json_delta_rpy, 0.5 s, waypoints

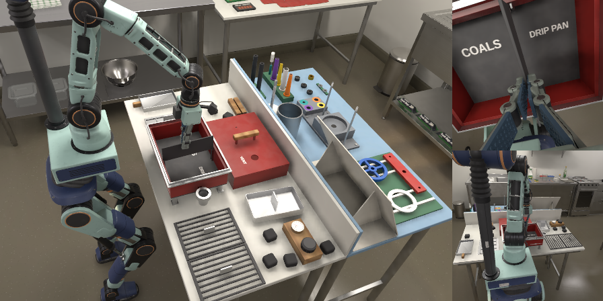R 338 -129 977, -11 -1 -99, 1 -100 1, 3. Base. Camera 54 -1099 1940, 30 65 -70, 93 -37 6

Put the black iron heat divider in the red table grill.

{"arm": {"position": {"x": -0.4, "y": 0.2, "z": -2.8}, "rotation": {"roll": 0.3, "pitch": -0.4, "yaw": -0.1}, "grip": 0.00}, "base": {"forward": -0.1, "left": 0.0, "turn_left": 0.0}}
